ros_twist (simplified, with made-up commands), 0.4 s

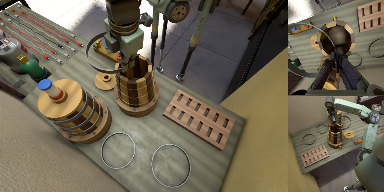R 671 -26 300, -4 -11 -99, 42 90 -12, 2. Base. Camera 914 147 652, -41 -19 -89, -41 91 -1

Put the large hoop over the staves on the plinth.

twist: {linear: {x: 0.010, y: 0.185, z: -0.033}, angular: {x: -0.05, y: 0.02, z: -0.01}}
gripper: {position: 0.000}
cmd_vel: {linear: {x: 0.000, y: 0.000}, angular: {z: 0.000}}
